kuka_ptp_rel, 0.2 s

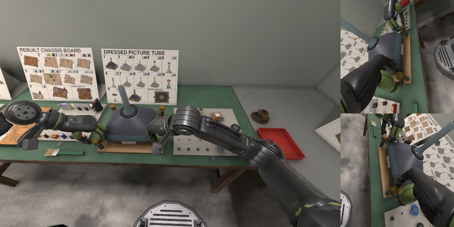R joints 52 16 -61 121 43 -88 29, 366 62 72, 1 0 -100, 58 81 0, 17, tips 13 28 124, 25 59 125, 9 61 125, -10 43 56, -22 42 51. L joints 89 89 -98 117 112 -53 -46, 365 317 72, 1 -1 -100, -44 90 -1, 30, tips 15 -24 125, 24 -69 126, 6 -69 126, -10 -40 66, -22 -39 59. Torso joints 304. Base. Head 2 47. Camera 100 6 524, 68 2 -73, 3 -100 0

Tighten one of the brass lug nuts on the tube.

R: GRIP(2.0)
R: SET_thumb({thumb_x -7.6, thumb_y -18.8, thumb_z 8.2})
R: SET_index({index_x 2.7, index_y 9.4, index_z 3.4})
R: SET_middle({middle_x 1.7, middle_y 11.9, middle_z 7.0})
L: PTP_REL {A1 0.54, A2 0.17, A3 0.78, A4 0.24, A5 0.22, A6 -1.06, A7 0.62}
L: GRIP(34.8)
L: SET_thumb({thumb_x 0.2, thumb_y 1.2, thumb_z 0.0})
L: SET_middle({middle_x -1.2, middle_y -1.3, middle_z -1.0})
